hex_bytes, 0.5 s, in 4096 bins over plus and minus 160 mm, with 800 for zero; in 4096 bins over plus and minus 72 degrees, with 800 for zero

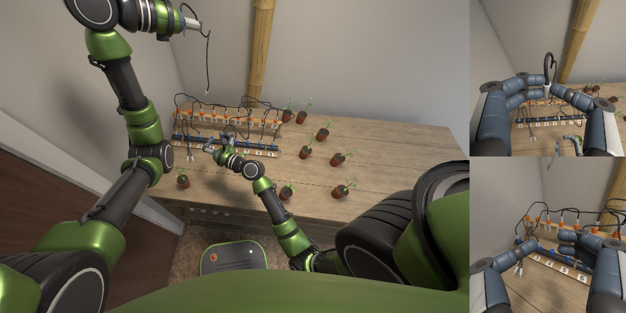R -81 613 461, -37 17 91, 93 0 38, 27, tips 0 -23 129, 12 22 131, -12 21 131. L -136 235 557, 19 46 87, 97 5 -24, 5, tips 0 11 128, 12 -11 130, -12 -12 130. Base. Camera 1709, 0 86 51, 100 0 0

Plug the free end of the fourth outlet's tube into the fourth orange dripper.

800800800800800800C9A80080080080080080080080080081E74584D8067FA80CFFF800800800800800800800800800800800800
